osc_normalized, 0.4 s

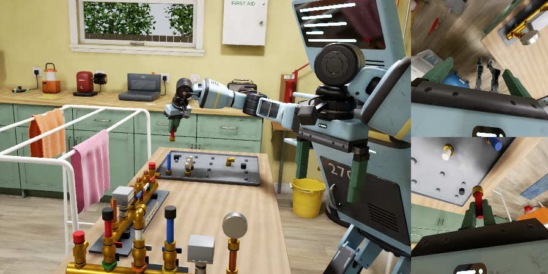R 320 -804 184, 7 -39 -92, 99 17 0, 15. L 487 209 323, 0 0 -100, 0 -100 0, 110. Base. Camera 984 629 556, -49 -84 -25, -87 50 4

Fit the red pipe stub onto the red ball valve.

[0.338, 0.430, 0.105, -0.002, 0.000, 0.254, 0.89, 0.000, 0.000, 0.000, 0.000, 0.000, 0.000, -1.00, 0.000, 0.000, 0.000]
